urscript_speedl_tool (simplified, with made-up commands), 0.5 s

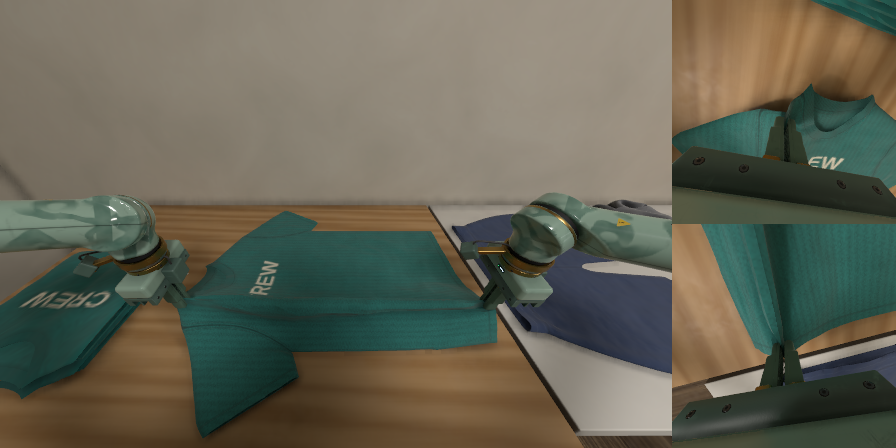R 314 397 300, 0 99 11, 0 -11 99, 4. L -317 394 300, 1 99 10, -1 -10 99, 4. Base. Head 0 34. Camera 474, 0 56 83, 100 0 0

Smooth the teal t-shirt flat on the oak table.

right: speedl(in_tool([-0.002, 0.008, -0.086, -0.12, 0.00, 0.00]), a=5)
right: rq_move(243)
left: speedl(in_tool([-0.002, 0.007, -0.086, -0.14, 0.01, 0.00]), a=5)
left: rq_move(255)
set_base([0.000, 0.000, 0.000])
set_head([0.00, 0.00])
